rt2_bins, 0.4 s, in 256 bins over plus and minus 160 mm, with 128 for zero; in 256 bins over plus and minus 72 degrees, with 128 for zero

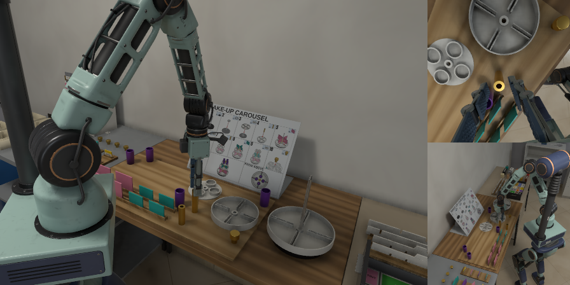R 341 256 112, 0 -1 -100, 0 -100 1, 42. Base. Camera 159 -562 639, 25 88 -40, 97 -26 5

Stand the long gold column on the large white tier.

0 128 127 117 128 128 128 177 128 128 128
